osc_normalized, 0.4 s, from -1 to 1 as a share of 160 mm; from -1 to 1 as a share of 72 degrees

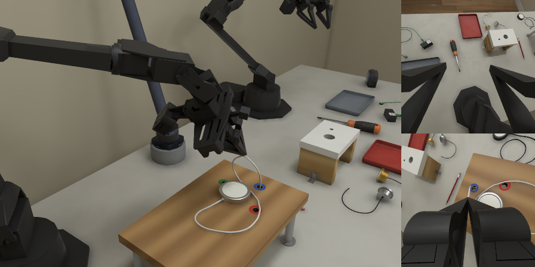R 316 -159 201, 30 44 -85, 38 -87 -32, 0. L 224 503 314, 55 -28 -79, -31 -94 11, 66. Camera 588 -669 540, -51 72 -47, 82 58 0

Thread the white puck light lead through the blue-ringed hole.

[0.046, 0.038, -0.036, -0.055, 0.071, 0.005, 1.00, 0.000, 0.000, 0.000, 0.000, 0.000, 0.000, -1.00]
